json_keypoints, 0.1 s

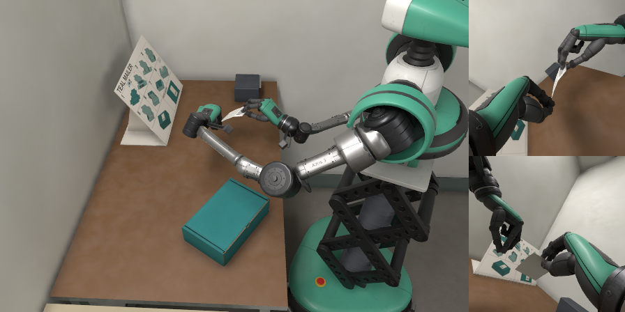R 516 22 176, 93 1 -38, 38 -5 93, 0, tips 14 43 124, 23 53 124, 5 53 125, -10 43 56, -22 41 51. L 581 118 157, 9 -38 -92, -21 90 -39, 0, tips 14 -40 123, 23 -47 125, 7 -50 125, -10 -41 60, -21 -40 55. Base. Camera 15 982 1028, 35 -61 -71, -88 -48 -2
{"right": {"points": [404.3, 20.4, 221.0, 511.8, 22.2, 166.7, 519.3, 21.2, 185.2], "thumb": [14.2, 43.0, 123.8], "index": [22.9, 53.2, 124.4], "middle": [5.3, 53.1, 125.3], "ring": [-10.1, 43.3, 55.8], "little": [-21.8, 41.4, 51.2]}, "left": {"points": [570.4, 163.6, 267.3, 579.0, 127.0, 152.9, 583.3, 109.1, 160.7], "thumb": [14.1, -39.7, 123.3], "index": [23.4, -47.5, 124.7], "middle": [6.5, -49.5, 124.7], "ring": [-9.9, -41.2, 60.3], "little": [-21.5, -40.2, 54.8]}, "base": [0.0, 0.0, 0.000]}

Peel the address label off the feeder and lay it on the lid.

{"right": {"points": [404.0, 20.1, 221.0, 511.4, 22.0, 166.7, 518.9, 21.0, 185.3], "thumb": [17.0, 62.3, 115.3], "index": [21.0, 43.5, 120.1], "middle": [5.1, 42.4, 119.6], "ring": [-10.2, 43.6, 55.6], "little": [-21.4, 41.3, 51.2]}, "left": {"points": [570.3, 163.8, 267.4, 578.9, 127.1, 153.0, 583.2, 109.2, 160.8], "thumb": [14.3, -42.1, 122.6], "index": [24.1, -48.6, 125.5], "middle": [6.4, -48.6, 124.2], "ring": [-10.0, -41.3, 60.3], "little": [-21.1, -40.2, 54.9]}, "base": [-1.5, 4.0, -0.001]}
